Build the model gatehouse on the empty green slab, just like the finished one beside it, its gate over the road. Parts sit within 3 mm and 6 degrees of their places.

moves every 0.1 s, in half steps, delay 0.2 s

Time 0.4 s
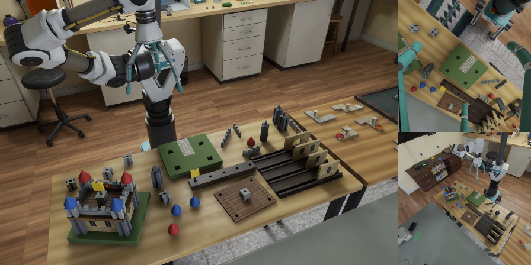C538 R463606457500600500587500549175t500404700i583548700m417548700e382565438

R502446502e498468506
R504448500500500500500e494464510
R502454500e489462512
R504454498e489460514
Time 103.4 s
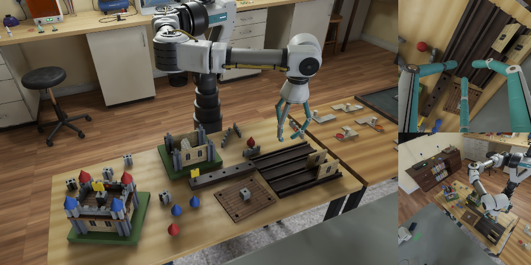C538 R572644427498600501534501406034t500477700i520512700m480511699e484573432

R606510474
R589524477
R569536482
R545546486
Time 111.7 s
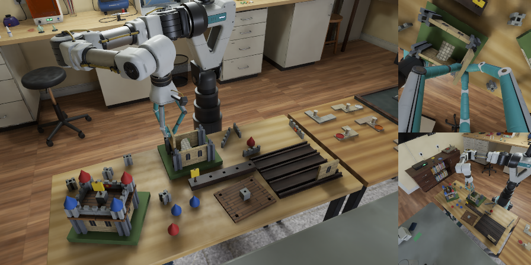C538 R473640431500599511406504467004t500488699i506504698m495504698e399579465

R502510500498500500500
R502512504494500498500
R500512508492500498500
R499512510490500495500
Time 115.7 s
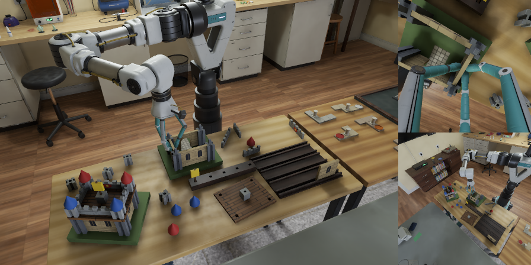C538 R472657432504600501406504467007t500486699i507505698m494505698e394582471

Rt500489500i511506501m486507501
Rt500492500m488506501
Rt500496500i507504501
R502500498
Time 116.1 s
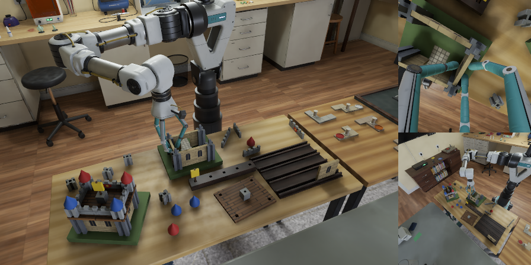C538 R472657432504600501406504467026t500478699i515509698m484510699e394582471

R502488498t500501500
R502472498
R508452498500504500500
R518440497500508500500
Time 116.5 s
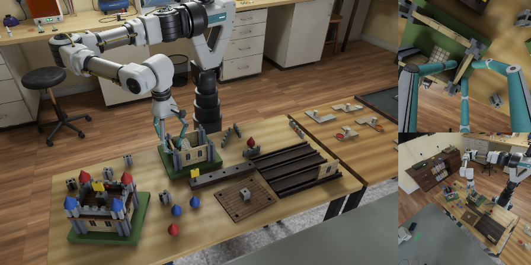C538 R472656432504600501406504467034t500476699i520511699m480512699e394582471

R547444490500516500500
R577458484500522502500
R607476480502530502500e558476431
R627488477502536502500e578470420
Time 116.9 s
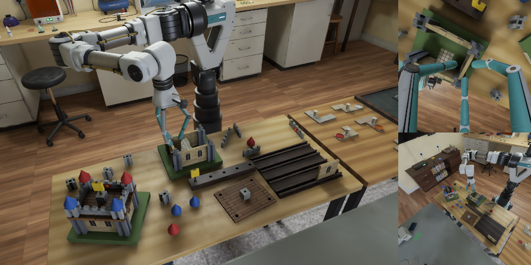C538 R476646432504600500404504473034t500477699i520512699m480512699e395581469

R636496475502540502500e584470422
R638502475500542500500e590474429
R637502477500546500500e596476435
R637502477500548500500
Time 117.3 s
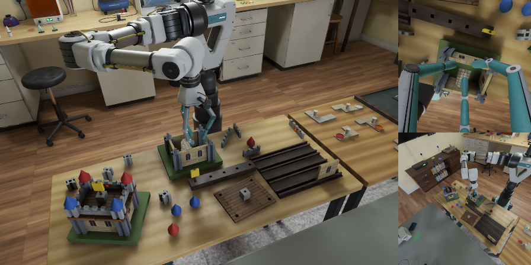C538 R497644428503600501400503494034t500477699i520512699m480512699e411576453

R637502477500550502500
R638504475500550500500
R638502475500550500500
R636502475500552500500
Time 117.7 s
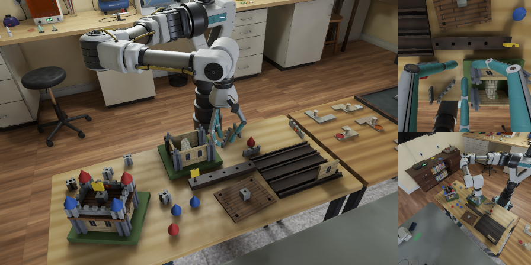C538 R521644424502600501403502522034t500477699i520512699m480512699e432572440

R638502475500552500500e611482476
R638504475500552500500
R638502475500550502500
R638504475500550502500
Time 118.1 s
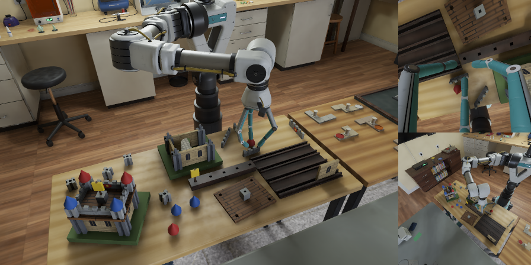C538 R544644420502600501414501551034t500477699i520512699m480512699e454571433

R638502475498548500500
R638502475498548500500
R635502477498546500500
R633504477498542500500
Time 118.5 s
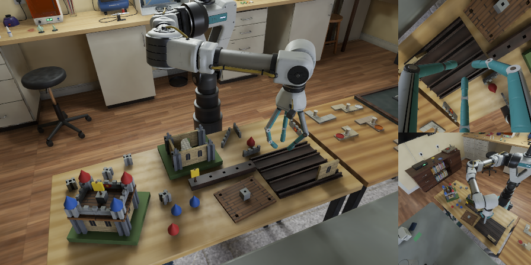C538 R567644416501600501433500574034t500477699i520512699m480512699e479570432

R627506477498538500500
R617510478498532500500
R599522481498528500500
R581536482498522500500
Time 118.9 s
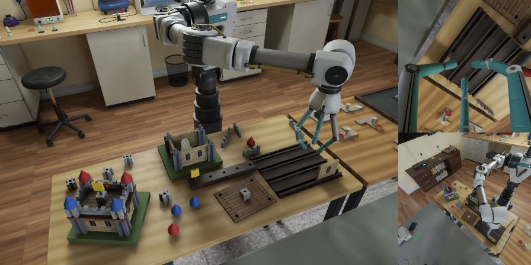C538 R589644412500600501453499588034t500477699i520512699m480512699e504572437

R555546485498516500500
R533550490498512500500
R514538493
R506522494
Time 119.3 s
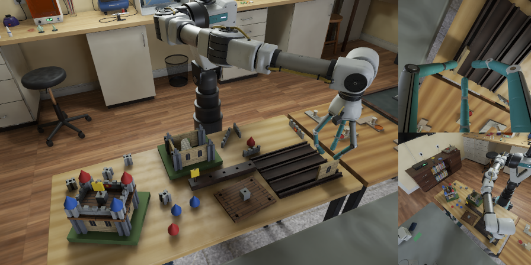C538 R602649410500600501465499593034t500477699i520512699m480512699e522576445

R504510496
hold
hold
hold
R506516496500498500500
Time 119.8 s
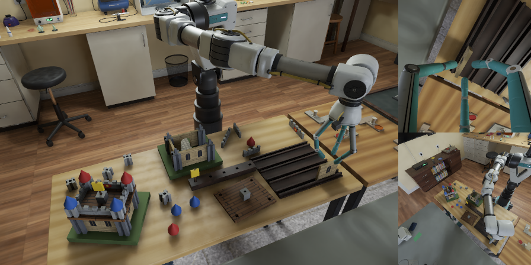C538 R602653410500600500467500594034t500477699i520512699m480512699e523579446

R506526496500496498500t500504499i495497499m506496499
R506536498t500502500i499499500m502499500
R504536496t500502500i498499500m503498500
R504534498t500506499i493496498m506496498
R506528498t500501500i499500500m501499500
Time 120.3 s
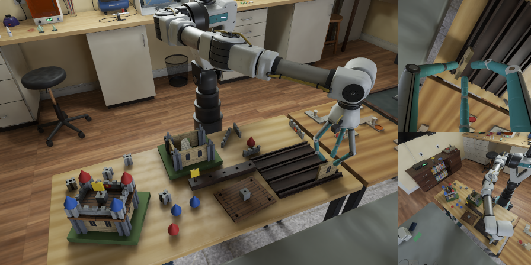C538 R603656410501600500465500594027t500479699i517510699m483510699e523580446

R506518496t500504499i495497499m506497498
Rt500497501i504502502m496502502
Rm497502501
hold
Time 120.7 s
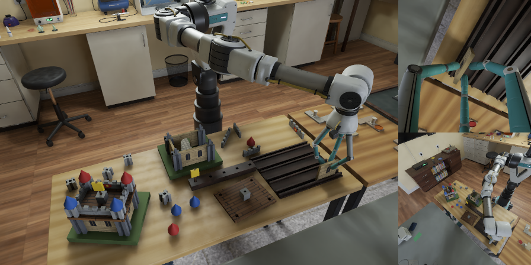C538 R603660410501600500465500594021t500482699i514508698m486508698e523583446

hold
R504504498
hold
hold
Rt500505500i495497500m504498500
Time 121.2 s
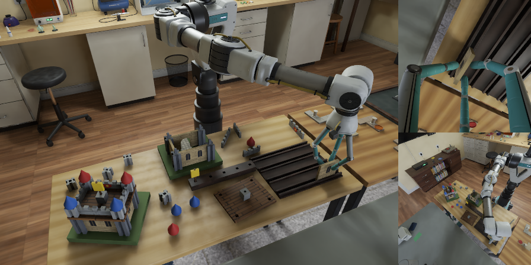C538 R603660410501600500465500594027t500480699i517510700m483510699e523583446

hold
Ri495497500m504498500
Rt500505500i495497500m504497500
Ri495497500m504497500
Rt500505500i495497500m504498500
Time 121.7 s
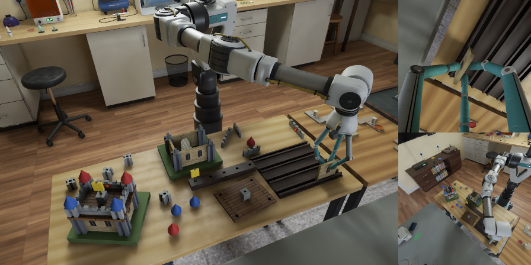C538 R603660410501600500465500594017t500485699i512507700m487508699e523583446

Rt500499500i500500499m504497500
Rm505497500
Rm505497500
Rt500502499i499499500m501499499
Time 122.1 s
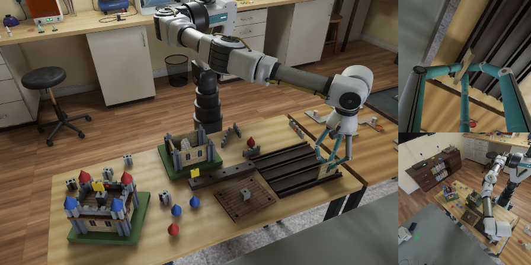C538 R602660410501600500465500594010t500487700i508506700m491506700e523583446

Rt500507498i494496498m504497497
Rt500511496i489493496m509493495
Rt500512496i487492495m512491494
Ri490493496
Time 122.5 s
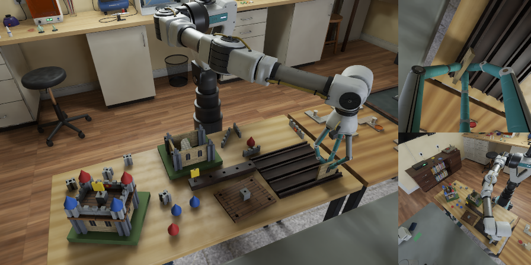C538 R602660410501600500465500594008t500487699i508505699m493505699e523583446

R504496498i490493496m512492495
R504480498
R504460496500498500500m511492495
R502442498500492502500
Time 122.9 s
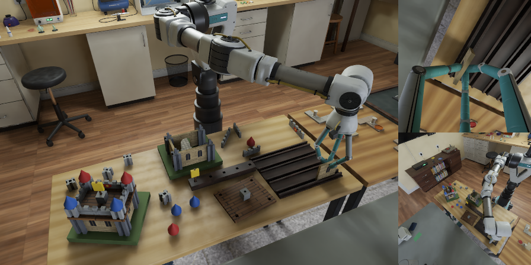C538 R602660410501600500465500594004t500488699i505504698m495504698e523583446

R494428500500484502500
R482414505502476502500
R459408512502468500500
R435410519504460500500
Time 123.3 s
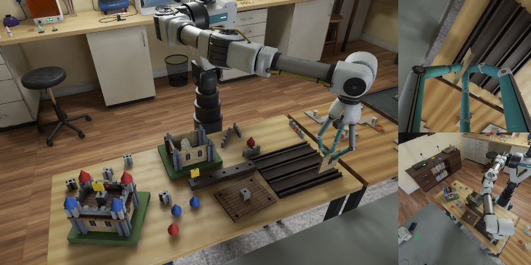C538 R601649410500600500460501591004t500488699i505504698m496504699e522578445

R410422527504454502500
R394440532506450502500
R382458536506446502500
R378474538506444500500e349472470
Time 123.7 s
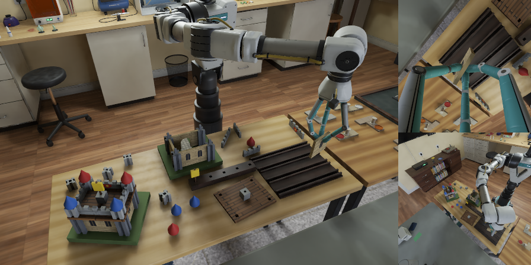C538 R589634414500600501439499579004t500488699i505504698m496504699e509568439

R374486539506440500500
R374494541506440500500
R374500541508440502500
R374502539508440500500
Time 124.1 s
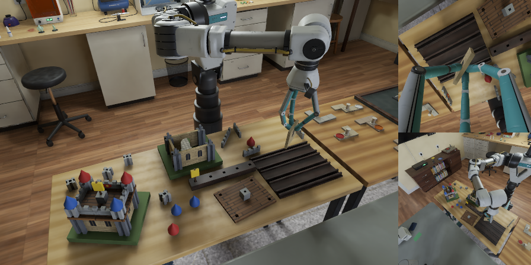C538 R567629420500600503416498554004t500488699i505504698m496504699e485564434

R376504539508440500500
R374504539506440500500
R374504541506442500500
R374502539506444498500
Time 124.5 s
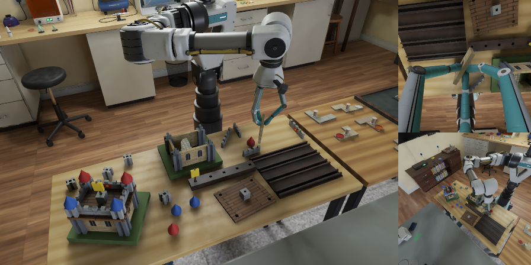C538 R545629428499600506402497521004t500488699i505504698m496504699e463566433

R376502539508448498500
R380502538506454498500e369512547
R390502534506460500500
R402502531504466500500
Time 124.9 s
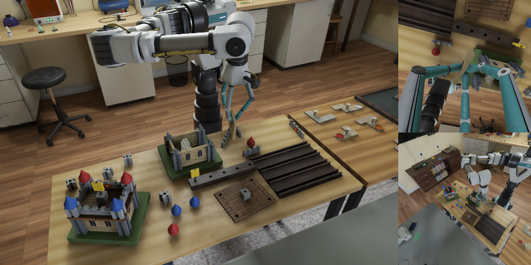C538 R522629435498600508401499488004t500488699i505504698m496504699e441569437

R421512526504474500500
R445526519504482500500
R467538512504488500500
R486542507502494502500
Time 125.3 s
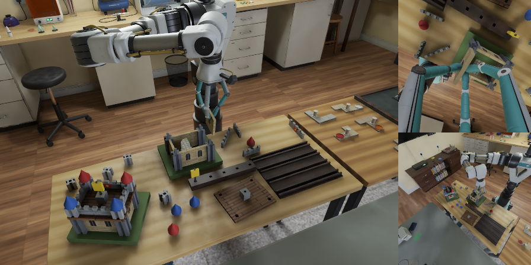C538 R506630440497600509405500469004t500488699i505504698m496504699e425571444

R496536504
hold
hold
Ri490492495m510491495
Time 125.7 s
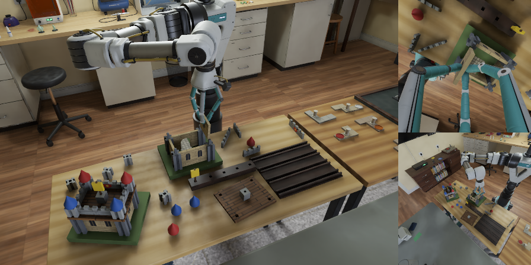C538 R502636442496599510406500465004t500488699i505504698m496504699e420574447

hold
hold
R502504498500500498500
R500508500500500496500
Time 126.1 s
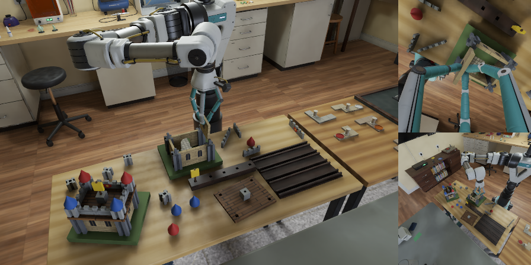C538 R502636442496599510406500466004t500488699i505504698m495504699e420574447

R500512500498500494500
R500512500
R502510500
R504508498
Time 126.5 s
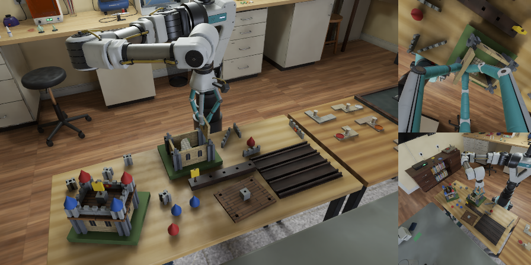C538 R502638442498600510406502466004t500488699i505504698m495504699e418575448

R504508498
R504508496
R504508496
R504508494
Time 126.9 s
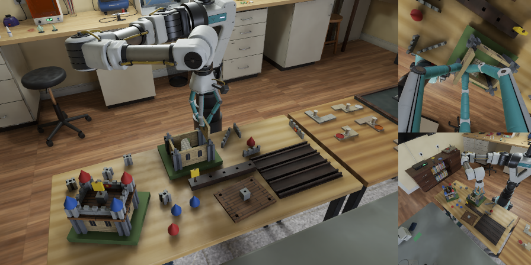C538 R502639442499600510406502466004t500488699i505504698m495504699e418576448

R504508496
R504510496
R504510498
R502510502498500500500
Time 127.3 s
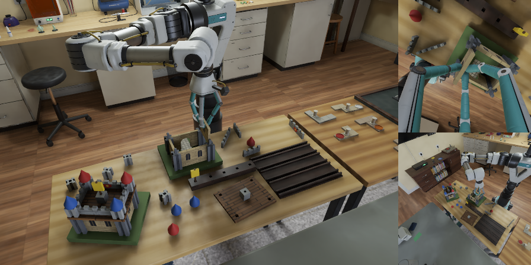C538 R502640442499600510406502466004t500488699i505504698m495504699e418576448

R500512504496500498500
R500512508492500498500
R500514508490500495500
R500514508490500495500
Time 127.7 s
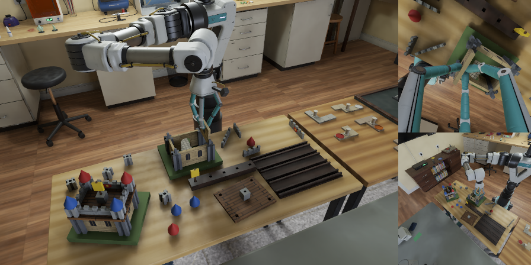C538 R502641442500600508406502466004t500488699i505504698m495504699e417576448

R500514506490500497500
R500514506492500498500
R502516504492500498500
R502516502
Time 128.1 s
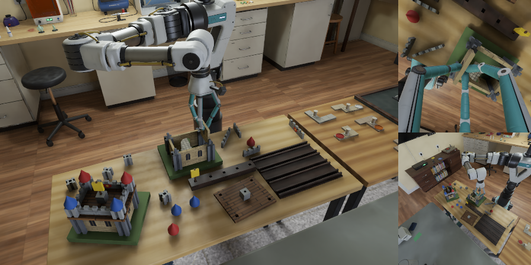C538 R501643443502600502406502465004t500488699i505504698m495504699e415577450

R502516500
R502516498
R504516498
R504516498
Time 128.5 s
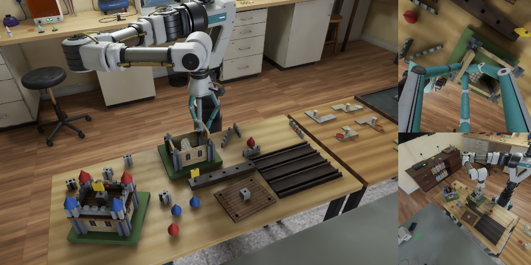C538 R501646443503600499406502465004t500488699i505504698m495504699e413578451

R504516500
R502516500
R502514500
R502514498
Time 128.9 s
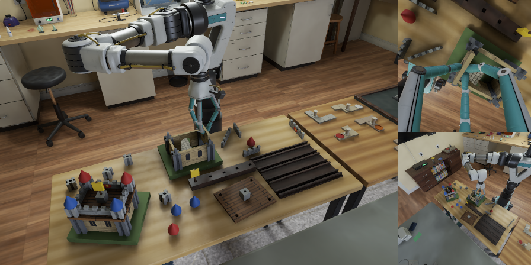C538 R501648443503600499406502465004t500488699i505504698m495504699e413578451

R502514498
R502516498
R502516498
R504516498
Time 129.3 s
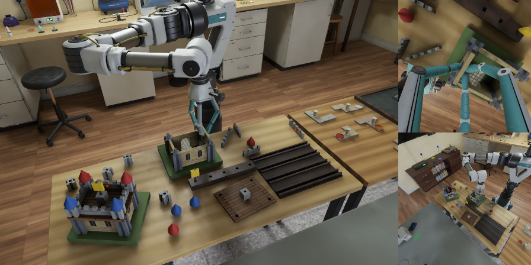C538 R501650443503600499406502465004t500488699i505504698m495504699e413579451

R504516498
R504516500
R502516500e481496515
R502514500
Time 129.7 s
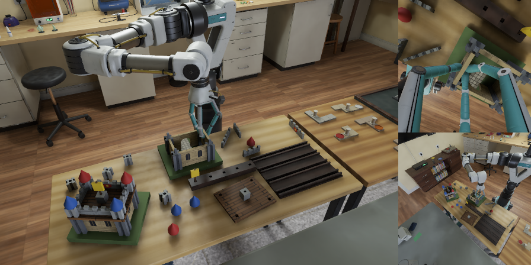C538 R501653443503600499406502465004t500488699i505504698m495504699e413580451

R502514498
R504516498
R502516498
hold
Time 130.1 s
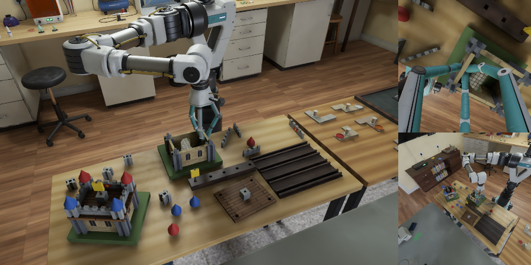C538 R501655443503600499406502465004t500488699i505504698m495504699e413579451

R502508500
R504506500
hold
R504504498
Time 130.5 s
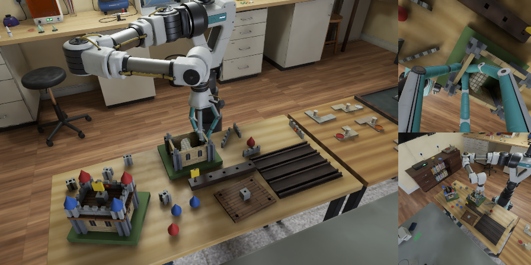C538 R501657443503600499406502465004t500488699i505504698m495504698e413580451

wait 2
Rt500506498i494496497m507495497
Rt500501500i499499500m501499500
Rt500499500i501500500m499500500
Rt500498500i501501500m499501500
Rt500498500i502501500m498501500
Rt500498500i502501500m498501500
Rt500493500i509504500m489505500
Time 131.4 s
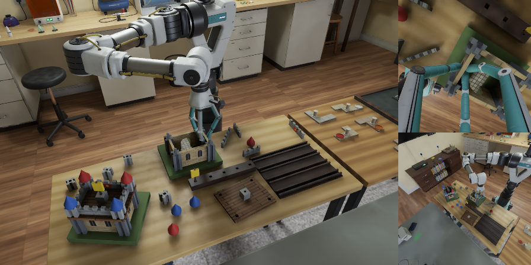C538 R501657443503600499406502465007t500486699i506505698m494505699e413580451

Rt500487500i514507501m485507500
Rt500487500i515507501m485507500
Rt500493501i510505501
Rt500499500
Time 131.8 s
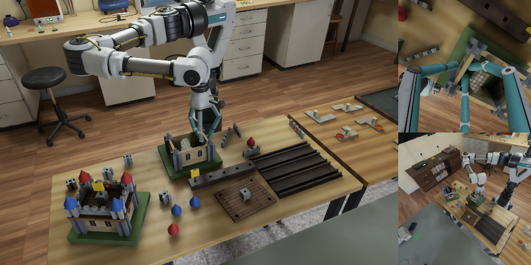C538 R501657443503600499406502465025t500478699i514509699m485510699e413580451

Ri502501500
R502498498m499500501
R502484500
R502466498
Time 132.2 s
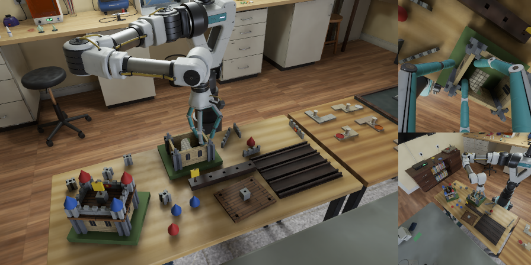C538 R501657443503600499406502465043t500472699i524514699m477514699e413580451

R504448496
R511440485
R524442459500498502500
R540456434500496502500
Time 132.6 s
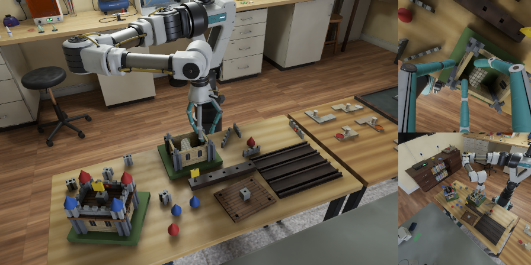C538 R502650443503600499406503465043t500472699i524514699m476514700e413579451

R555474409502494502500e546484470
R564490395500494502500e554484467
R568498387500492502500e562486465
R570504388500492502500e568490466
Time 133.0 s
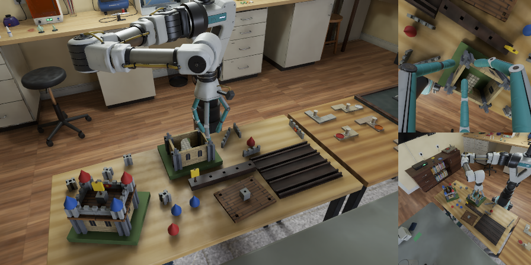C538 R508643432502600500407502463043t500472699i524514699m476514700e420576447

R570506386500492502500
R568514387498492500500
R566522389498492500500
R561536399498492500500
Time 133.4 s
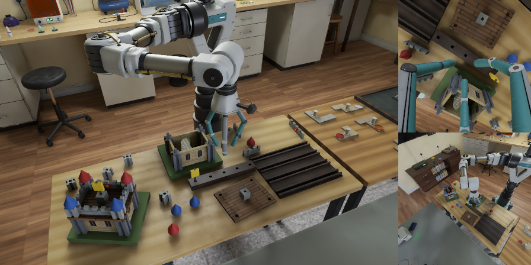C538 R519643412501600501409501459043t500472699i524514699m476514700e435575439

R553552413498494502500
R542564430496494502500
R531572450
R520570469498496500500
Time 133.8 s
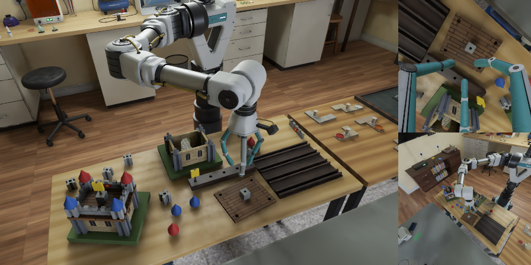C538 R529649396500600501411501455043t500472699i524514699m476514700e450577434

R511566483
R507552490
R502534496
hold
